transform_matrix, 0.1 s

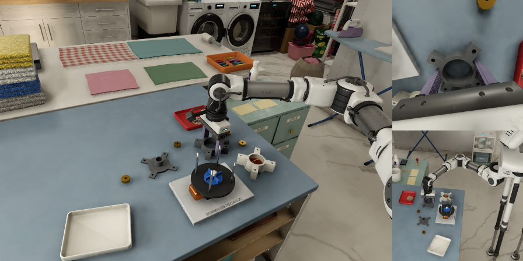R 750 88 18, -1 0 -100, 100 6 -1, 69. Base. Camera 189 476 582, 70 -40 -60, -45 -89 7
matrix: -0.062 0.998 -0.005 0.750 0.998 0.062 0.000 0.088 0.000 -0.005 -1.000 0.018; gripper: 0.069
base: 0.000 0.000 0.000

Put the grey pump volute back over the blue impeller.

matrix: -0.062 0.998 -0.004 0.750 0.998 0.062 0.000 0.088 0.000 -0.004 -1.000 0.027; gripper: 0.059
